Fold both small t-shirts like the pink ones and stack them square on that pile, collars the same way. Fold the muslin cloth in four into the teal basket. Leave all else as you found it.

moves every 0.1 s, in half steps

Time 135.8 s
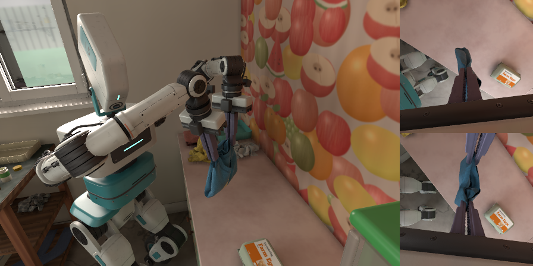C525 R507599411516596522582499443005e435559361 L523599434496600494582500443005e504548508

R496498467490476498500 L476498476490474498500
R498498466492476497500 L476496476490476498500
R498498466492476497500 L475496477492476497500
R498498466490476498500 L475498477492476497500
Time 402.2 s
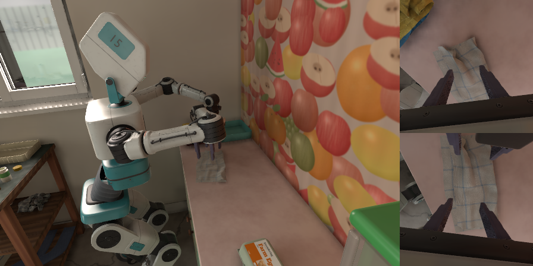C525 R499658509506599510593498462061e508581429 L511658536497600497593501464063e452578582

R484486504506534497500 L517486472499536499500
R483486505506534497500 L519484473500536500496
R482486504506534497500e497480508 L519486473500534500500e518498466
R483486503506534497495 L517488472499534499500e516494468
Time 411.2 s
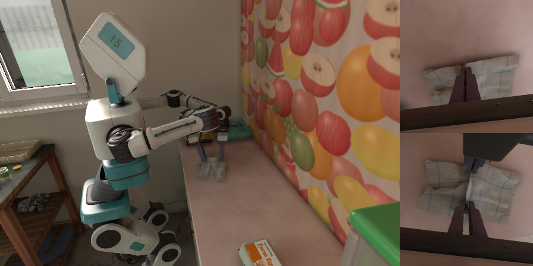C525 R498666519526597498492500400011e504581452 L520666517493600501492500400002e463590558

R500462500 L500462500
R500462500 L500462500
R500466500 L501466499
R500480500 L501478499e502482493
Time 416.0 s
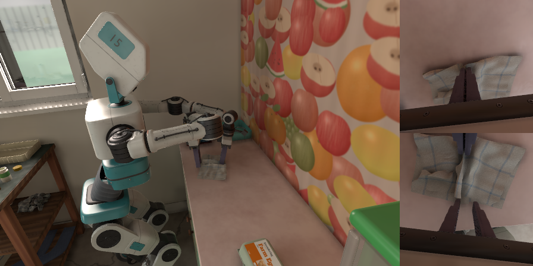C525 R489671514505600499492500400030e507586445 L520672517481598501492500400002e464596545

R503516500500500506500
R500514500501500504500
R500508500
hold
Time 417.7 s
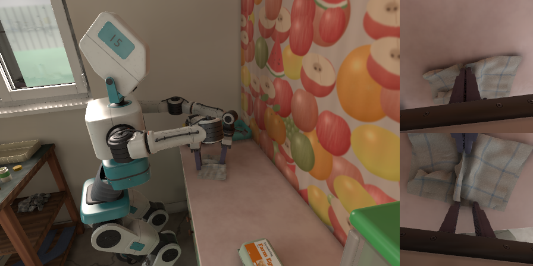C525 R490675514502600500492500400030e507589444 L520672517481598501492500400002e464596545

R500504506500500500490
R501504507500500500493
R501504507500500500490
R500504508500500500492
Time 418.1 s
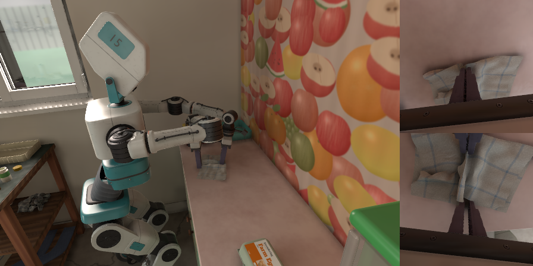C525 R490675516502600500492500400008e507589445 L520672517481598501492500400002e464596545

R500504508499500501495
hold
hold
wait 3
R497494500
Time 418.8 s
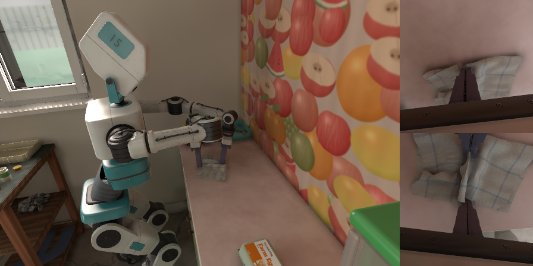C525 R490675517502600499492499400000e507589447 L520672517481598501492500400002e464596545

R494488500503500500523
hold
R500496503500500500540
R501498504500500500540
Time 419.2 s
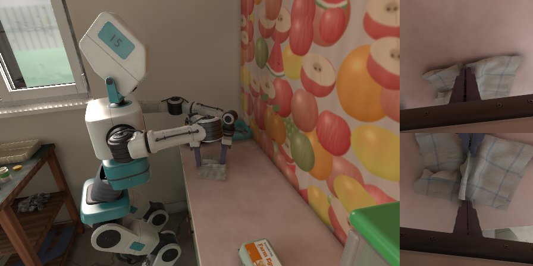C525 R489673517502600500492500400007e507588446 L520672517481598501492500400002e464596545

R501498504500500500539
R503500503
R503502500
R504506499
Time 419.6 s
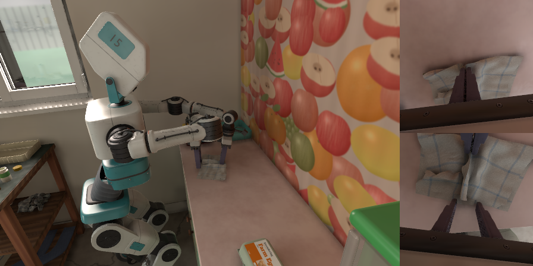C525 R490673517502600500492500400046e506588446 L520672517481598501492500400002e464596545

R504508499
R501508499
R500508500
hold
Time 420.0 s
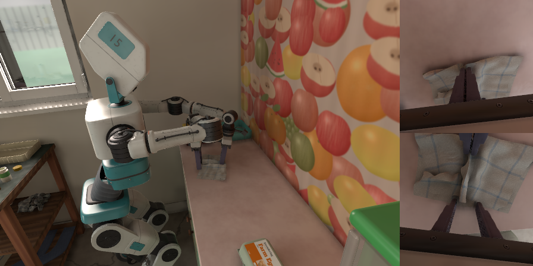C525 R490675517502600500492500400046e507589446 L520672517481598501492500400002e464596545

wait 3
R500502500
R503504500
R504504499
R504506499
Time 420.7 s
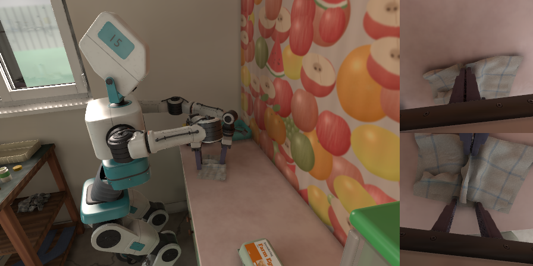C525 R490675517502600500492500400046e507589446 L520672517481598501492500400002e464596545

R503506500
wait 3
R501508499500500500508
hold
hold
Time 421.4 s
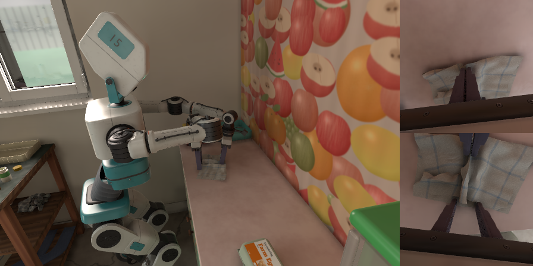C525 R491675517502600500492500400051e506590447 L520672517481598501492500400002e464596545

R503506500
R501506499501500501508
hold
R499506499500500500508
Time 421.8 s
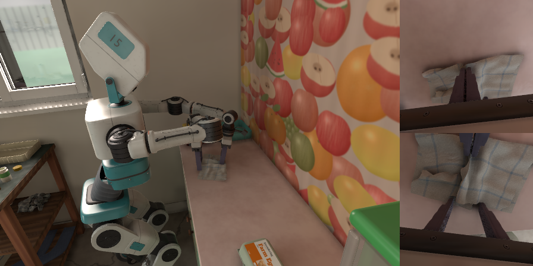C525 R491675517502600500492500400070e507590446 L520672517481598501492500400002e464596545

hold
R501506499500500500508
hold
R501508499501500501508
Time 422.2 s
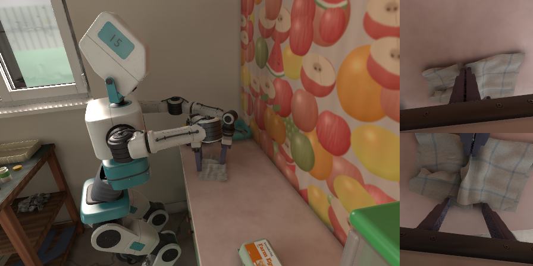C525 R491675517502600500492500400085e506590447 L520672517481598501492500400002e464596545

hold
hold
R499506499
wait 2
R496496499
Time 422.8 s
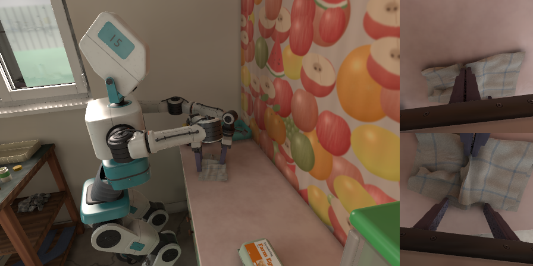C525 R491675517502600500492500400086e507590447 L520672517481598501492500400002e464596545

R493490498500502500490
R494492500501502499490
R496496501501500499460
R500498503500500500460
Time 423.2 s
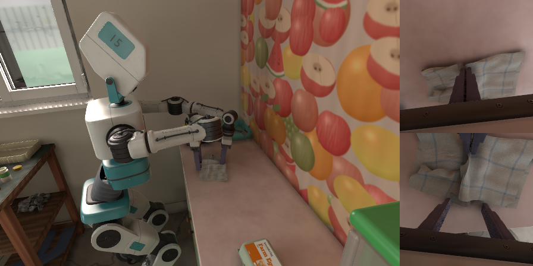C525 R489673517502600500491500400076e506589446 L520672517481598501492500400002e464596545

R499500504501500501467
hold
R501500499500500500500
R503502500
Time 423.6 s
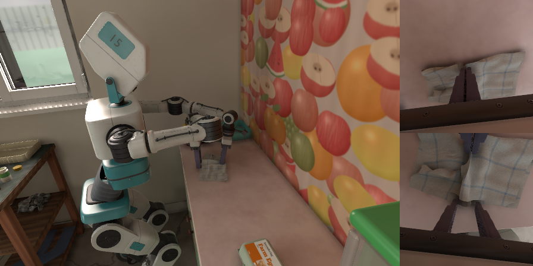C525 R490673518502600501491501400042e507589446 L520672517481598501492500400002e464596545

R503506500
R500510500
R500508500
R501504501
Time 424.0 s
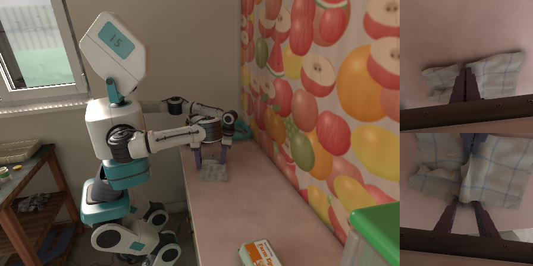C525 R490675518502600500491501400042e507590447 L520672517481598501492500400002e464596545

hold
R500502500
hold
hold
hold
R501504499
R503504500
R503506500
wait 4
R501506499500500500494
R503506500
hold
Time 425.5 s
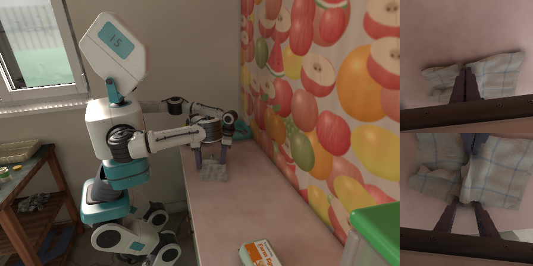C525 R490675518502600500491500400042e506590447 L520672517481598501492500400002e464596545

hold
hold
hold
hold
hold
hold
hold
hold
R500508500
hold
R500506500
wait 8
R500508500
hold
R500506500
hold
hold
hold
hold
hold
hold
R500508500
hold
R500506500
hold
hold
hold
hold
hold
hold
R500508500
hold
R500506500
hold
hold
hold
hold
hold
R500508500
hold
R500506500500500500494
R501506501
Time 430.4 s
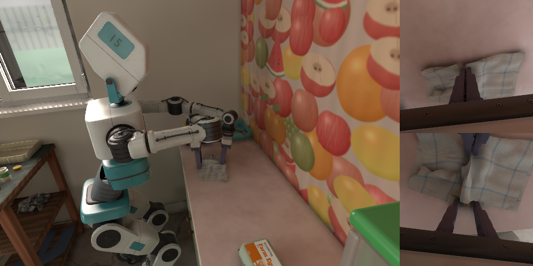C525 R490675518502600500491500400036e506590447 L520672517481598501492500400002e464596545

hold
hold
hold
R500508500
hold
hold
R500506500
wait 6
R500508500
hold
R500506500
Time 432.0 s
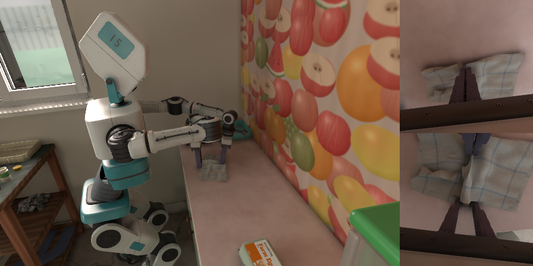C525 R490675518502600500491500400030e506590447 L520672517481598501492500400002e464596545

hold
hold
hold
hold
hold
R500508500
hold
R500506500
hold
hold
hold
hold
R500508500
hold
R500506500
hold
hold
hold
hold
hold
R500508500
hold
R500506500
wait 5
R500508500
hold
R500506500
hold
R500506500501500501494
hold
R501506501
hold
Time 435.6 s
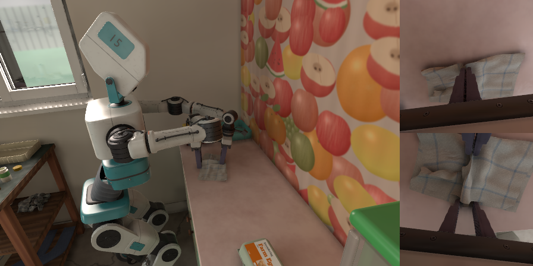C525 R490675518502600500491501400024e506590447 L520672517481598501492500400002e464596545

R500508500500500500500
hold
hold
R500506500
hold
R500508500
hold
hold
hold
hold
R500506500
hold
hold
R500508500
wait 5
R500506500
hold
R500508500
hold
hold
hold
R500506500
hold
R500508500
hold
hold
hold
hold
R500506500
hold
R500508500
hold
hold
hold
R500506500
hold
R500508500
hold
hold
hold
hold
R500506500
R500506500500500500494
R500508503
hold
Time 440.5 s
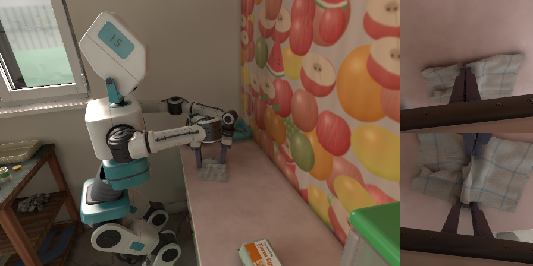C525 R490675518502600500492500400024e506590447 L520672517481598501492500400002e464596545

hold
R500506500
R500506500500500500497
hold
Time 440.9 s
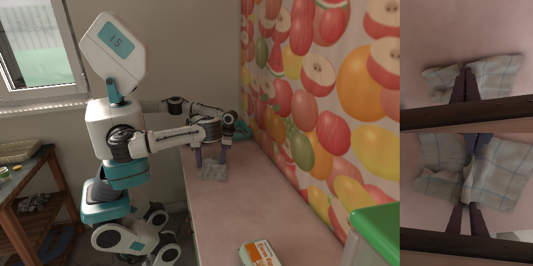C525 R490675519502600500492501400016e506590448 L520672517481598501492500400002e464596545

hold
R500508500
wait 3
R500508500500500503492
R500508500500500503492
R500508500500502500492
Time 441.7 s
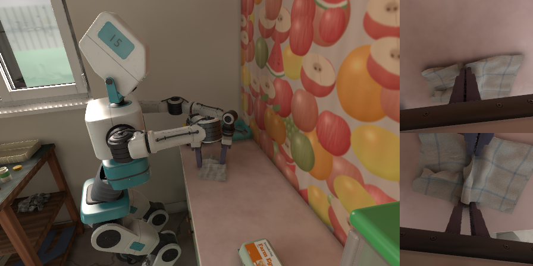C525 R490675519502600500492501400016e506590448 L520672517481598501492500400002e464596545

hold
R500508497500500500494
R500508497499500501494
R500508497499500501495
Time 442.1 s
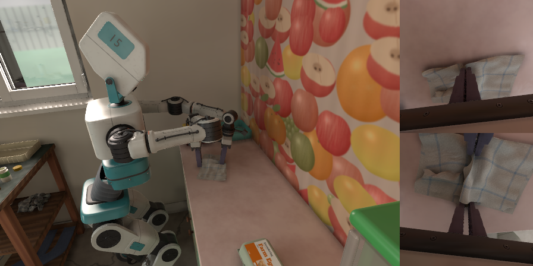C525 R490675519502600501491501400010e506590448 L520672517481598501492500400002e464596545

R500508497499500501495
R500508497499500501495
hold
hold
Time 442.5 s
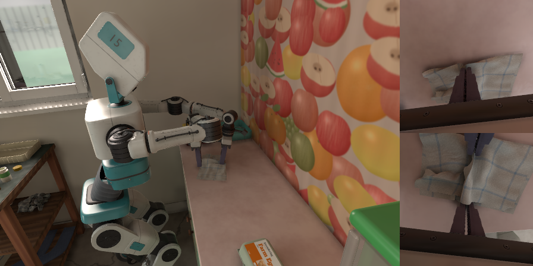C525 R490675519502600501492501400006e506590448 L520672517481598501492500400002e464596545

hold
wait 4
R501502496 L501494499
R500496497 L501486499
R500488500 L500482500
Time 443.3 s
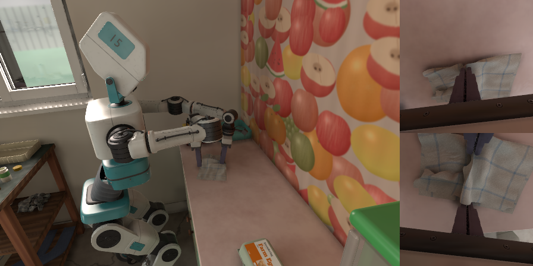C525 R490674519502600500491500400002e506590447 L520671517481598501492500400002e464596545

R500482500 L499482501
R500482500 L499484499
R500484500 L500484497
R500484500 L501484499
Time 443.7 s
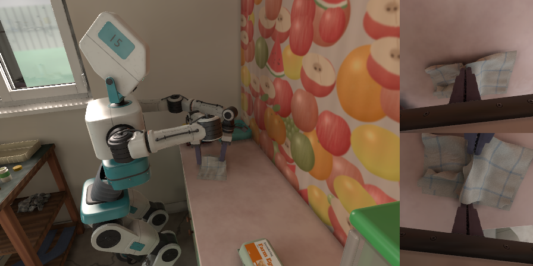C525 R490671519502600500491500400002e506588447 L520667517481598501492500400002e464594546

R500484500 L500484500
hold
hold
hold
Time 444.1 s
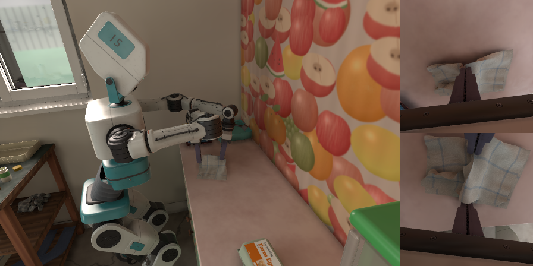C525 R490669519502600500491500400002e506587447 L520665517481598501492500400002e464593546

hold
hold
L500500500
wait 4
R500488500499500499500 L500490500
R499476501499500496500 L500478500
R499472501499500496500 L500474500
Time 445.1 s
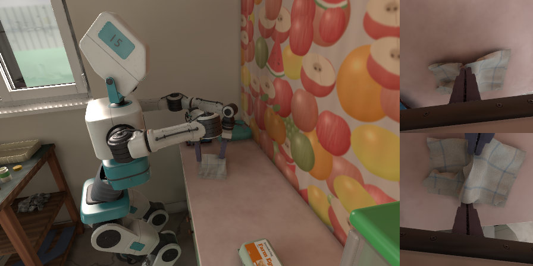C525 R490666519503600500491500400002e506585447 L520663517481598501492500400002e464591546

R499474501499500496500 L500476500
R499474501 L499476501
R499474501500498497500 L499476501
R499474501499500496500 L500476500
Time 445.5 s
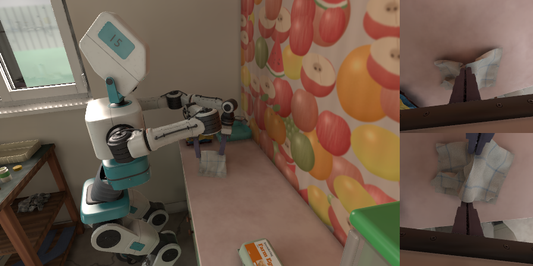C525 R490660519506600499492500400002e505582448 L520657517481598501492500400002e464589547

R499474501499500496500 L500476500
R499474501500500497500 L500476500
R500474500500500497500 L500476500
R500474500499500496500 L500476500
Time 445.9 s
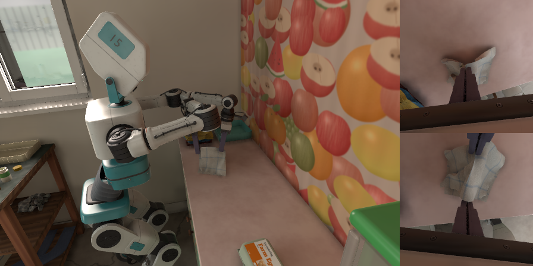C525 R490654519509600499492499400002e505578448 L520652517481598501492500400002e464586547

R497474500 L499476501
R497474500500500497500 L497476500501502499500
R499476501 L499476501e497480503
R499476501 L499476501e497480500
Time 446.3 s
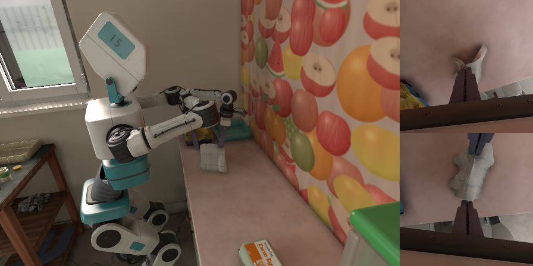C525 R489649519511599498492499400002e504575449 L519646517482598502491501400002e464583547

R499476501 L500478500
R497476500 L499476499
R497476500 L497476500
R497476500 L497478500499500499500
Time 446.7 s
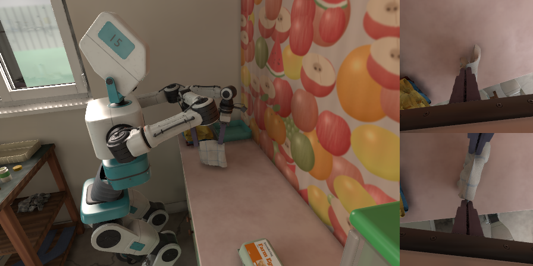C525 R489643519511599498492499400002e503572449 L519641517481598502491500400002e463580547

R499476501499500499500 L499478501
R499476501 L499476501
R497476500 L497476500
R497474500501500499500 L497476500501500499500
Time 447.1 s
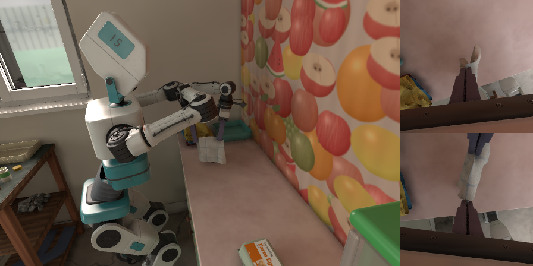C525 R488638520511599498491499400002e502569449 L518636517482598501491500400002e463577548

R499476501 L499478501
R497486500
L500498500
R500500500
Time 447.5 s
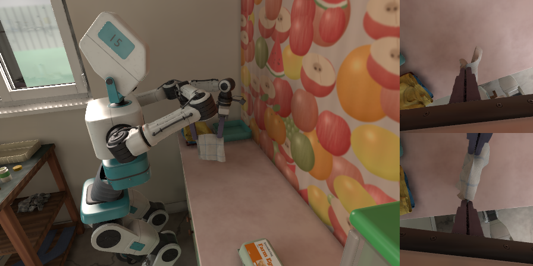C525 R488634520512599498491500400002e502567449 L518633517483598502491500400002e462576548

hold
hold
hold
hold
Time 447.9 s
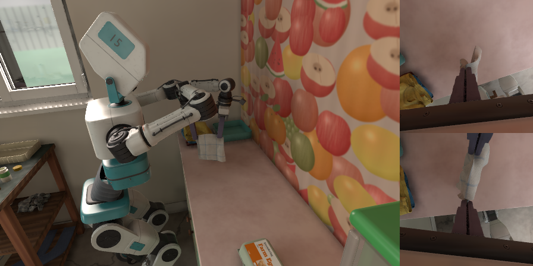C525 R488634520512599498491499400002e502567449 L518633517483598502491500400002e462576548

hold
hold
hold
hold
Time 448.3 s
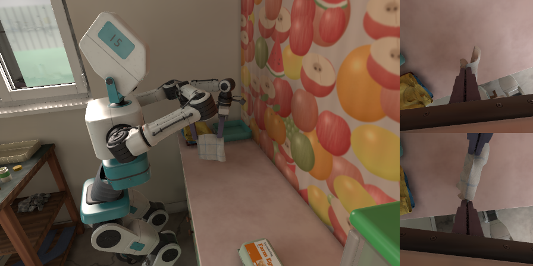C525 R488634520512599498491499400002e502567449 L518633517483598502491500400002e462576548

hold
hold
hold
hold
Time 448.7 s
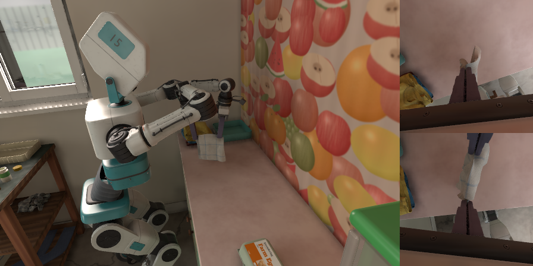C525 R488634520512599498491500400002e502567449 L518633517483598502491500400002e462576548

hold
hold
B500500508
B500500525
L500500503 B500500542
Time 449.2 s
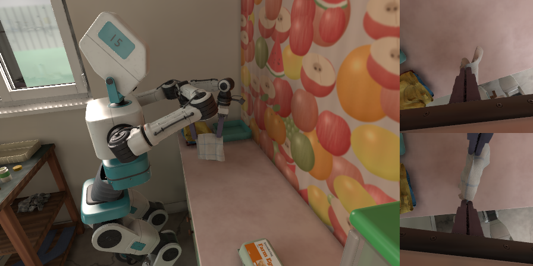C525 R487634522512599499495500400002e503567452 L517633521483598502494501400002e460576550

R499500504 B500500551
B500500551
R500500500500498500500 B500500541
B500500523
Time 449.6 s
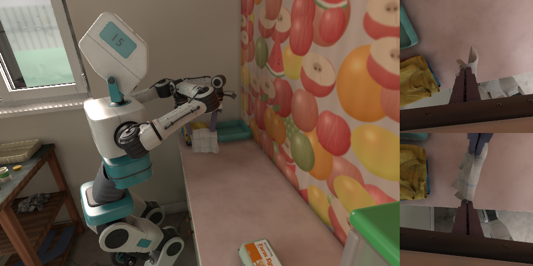C525 R479634536512599501510499401002e506567468 L510633539483599499509500400002e449576559

R500500497500500500500
L500500497
R501500499
hold
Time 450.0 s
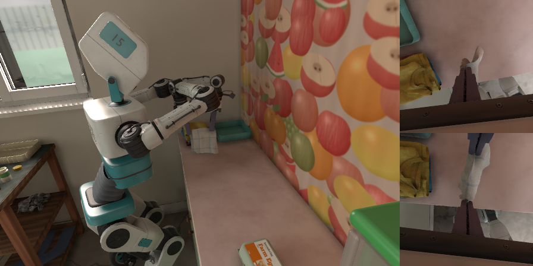C525 R479634536512599501511499401002e506567469 L509633539483598499510500401002e449576559

hold
hold
hold
hold
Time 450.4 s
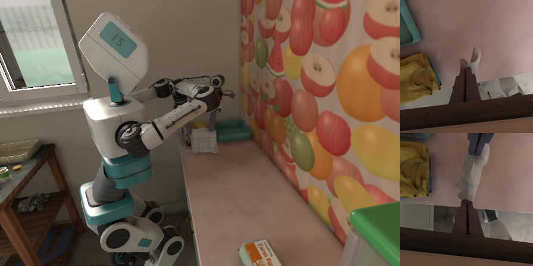C525 R479634536512599501511499401002e506567469 L509633540483598499510500401002e449576559

hold
hold
hold
hold
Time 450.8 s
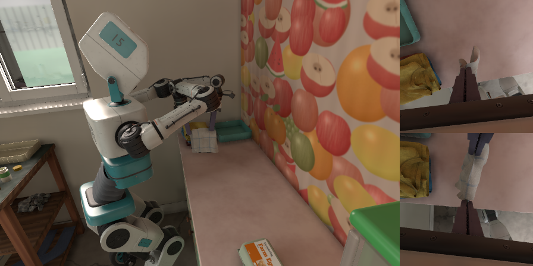C525 R479634536512599501511499401002e506567469 L509633540483598499510500401002e448576559

hold
hold
hold
hold
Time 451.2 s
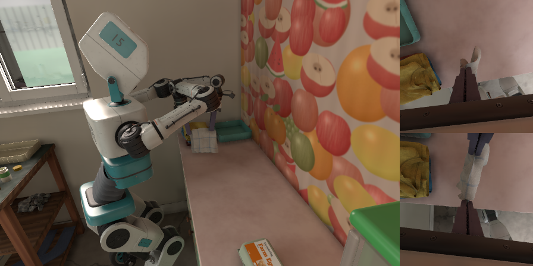C525 R479634536512599501511499401002e506567469 L509633540483598499510500401002e448576559

hold
hold
hold
hold
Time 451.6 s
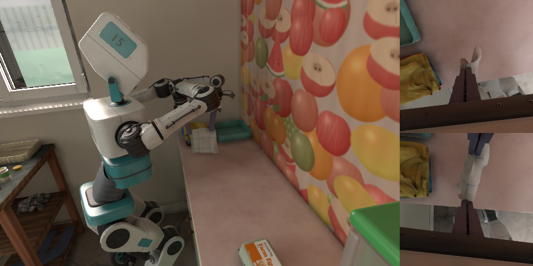C525 R479634536512599501511499401002e506567469 L509633540483598499510500401002e448576559

hold
hold
hold
hold
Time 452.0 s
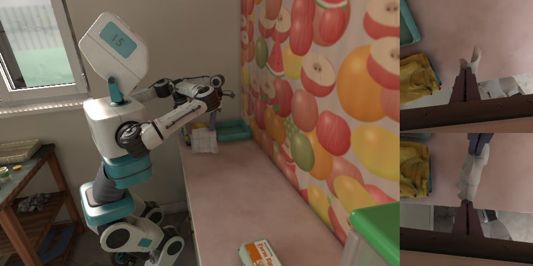C525 R479634536512599501511499401002e506567469 L509633540483598499510500401002e448576559

hold
hold
hold
hold
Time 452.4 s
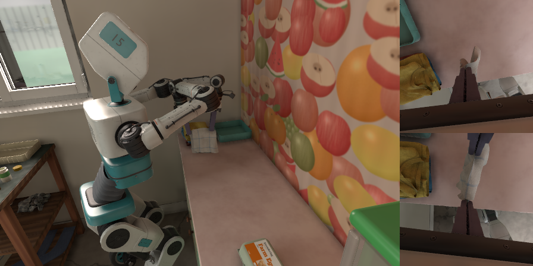C525 R479634536512599501511499401002e506567469 L509633540483598499510500401002e448576559

hold
hold
R503500500500498500500 L501500501500498500500
R510496499499486499500 L504496513499486499500
R520490498499472499500 L509492524499472496500
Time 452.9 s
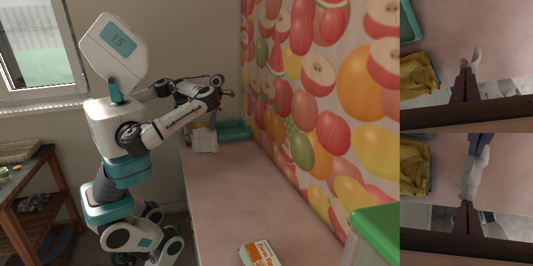C525 R480634536513599501519499402002e506567469 L510632541484599497517500402002e448576560

R524488496499466499500 L514490531497466494500
R524490496497466497500 L514490531497464494500
R526490498497466497500 L512490530499464496500
R526490498497466497500 L514490531499466496500
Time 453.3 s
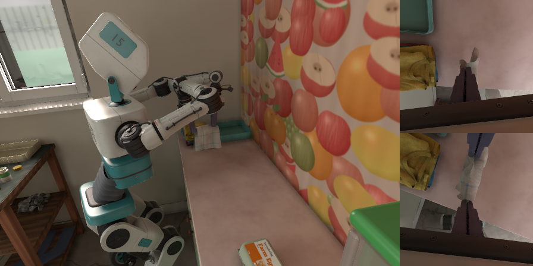C525 R486631535514599503544496410002e508568466 L513630548489599492543497410002e447575564

R524490496497468497500 L514490531499466496500
R523490498497468497500 L514490531497466494500
R527492502499472496500 L512492527497472491500
R528494506499478493500 L512494521499478490500
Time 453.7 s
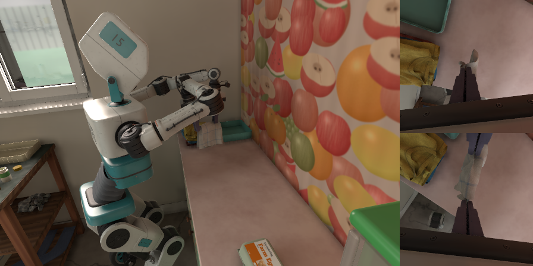C525 R492629535516599505563494422002e509568463 L515628555497599488563493423002e445575569

R527494508497480491500 L511496520499480490500e485490528
R528494509496480490500 L511496520497480491500e485490525
R528494509497480489500 L512494521499480490500
R527494508499480490500 L512496521499480490500
